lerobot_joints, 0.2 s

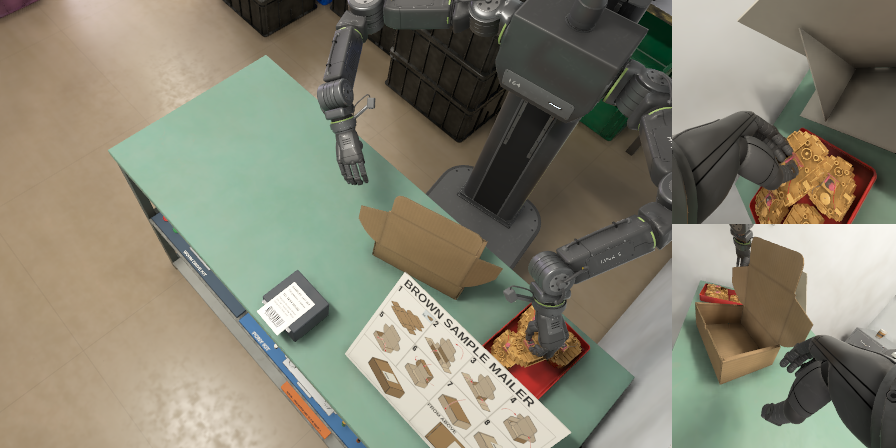R joints 64 66 -69 96 112 -50 -19, 525 -236 952, -13 34 -93, 76 64 13, 52, tips 12 7 104, 18 71 105, 4 72 105, -11 72 102, -23 73 92. L joints 102 37 -119 74 70 -73 100, 643 320 946, -1 -6 -100, -53 -84 6, 11, tips 13 -27 104, 17 -50 105, 3 -51 104, -10 -46 102, -23 -48 91. Torso joints 713. Base. Camera 1203 162 2084, -40 -27 -88, -63 78 4
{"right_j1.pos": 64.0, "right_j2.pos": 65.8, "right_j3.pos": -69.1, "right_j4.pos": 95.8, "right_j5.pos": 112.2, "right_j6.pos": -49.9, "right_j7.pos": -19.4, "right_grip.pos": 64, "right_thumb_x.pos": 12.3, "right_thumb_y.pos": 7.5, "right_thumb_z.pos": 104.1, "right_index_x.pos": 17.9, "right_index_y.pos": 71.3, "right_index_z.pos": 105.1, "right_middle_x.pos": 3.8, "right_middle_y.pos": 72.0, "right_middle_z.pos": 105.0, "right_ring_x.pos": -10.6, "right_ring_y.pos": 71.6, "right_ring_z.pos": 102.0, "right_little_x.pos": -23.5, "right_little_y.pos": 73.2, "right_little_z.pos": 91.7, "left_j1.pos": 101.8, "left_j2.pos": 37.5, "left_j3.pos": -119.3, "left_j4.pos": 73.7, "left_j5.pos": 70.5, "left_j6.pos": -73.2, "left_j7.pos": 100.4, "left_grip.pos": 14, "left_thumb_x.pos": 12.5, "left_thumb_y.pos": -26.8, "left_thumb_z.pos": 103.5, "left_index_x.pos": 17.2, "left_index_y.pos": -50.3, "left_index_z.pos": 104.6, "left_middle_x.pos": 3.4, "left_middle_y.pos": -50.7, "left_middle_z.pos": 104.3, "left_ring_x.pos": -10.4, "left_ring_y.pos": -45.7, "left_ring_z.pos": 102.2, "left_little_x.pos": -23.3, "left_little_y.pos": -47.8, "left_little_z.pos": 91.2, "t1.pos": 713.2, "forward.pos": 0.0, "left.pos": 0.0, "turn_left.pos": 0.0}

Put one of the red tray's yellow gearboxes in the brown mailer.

{"right_j1.pos": 63.9, "right_j2.pos": 65.8, "right_j3.pos": -69.1, "right_j4.pos": 95.8, "right_j5.pos": 112.1, "right_j6.pos": -49.7, "right_j7.pos": -19.5, "right_grip.pos": 64, "right_thumb_x.pos": 12.4, "right_thumb_y.pos": 7.3, "right_thumb_z.pos": 104.1, "right_index_x.pos": 17.9, "right_index_y.pos": 71.4, "right_index_z.pos": 105.1, "right_middle_x.pos": 3.9, "right_middle_y.pos": 72.1, "right_middle_z.pos": 104.9, "right_ring_x.pos": -10.5, "right_ring_y.pos": 71.8, "right_ring_z.pos": 102.0, "right_little_x.pos": -23.5, "right_little_y.pos": 73.3, "right_little_z.pos": 91.7, "left_j1.pos": 103.5, "left_j2.pos": 36.2, "left_j3.pos": -120.1, "left_j4.pos": 83.9, "left_j5.pos": 67.4, "left_j6.pos": -73.0, "left_j7.pos": 104.2, "left_grip.pos": 0, "left_thumb_x.pos": 13.9, "left_thumb_y.pos": -36.0, "left_thumb_z.pos": 101.0, "left_index_x.pos": 17.6, "left_index_y.pos": -45.2, "left_index_z.pos": 102.9, "left_middle_x.pos": 3.3, "left_middle_y.pos": -48.3, "left_middle_z.pos": 103.6, "left_ring_x.pos": -10.4, "left_ring_y.pos": -45.6, "left_ring_z.pos": 102.3, "left_little_x.pos": -23.4, "left_little_y.pos": -48.2, "left_little_z.pos": 91.3, "t1.pos": 714.2, "forward.pos": 0.0, "left.pos": -0.1, "turn_left.pos": 0.0}
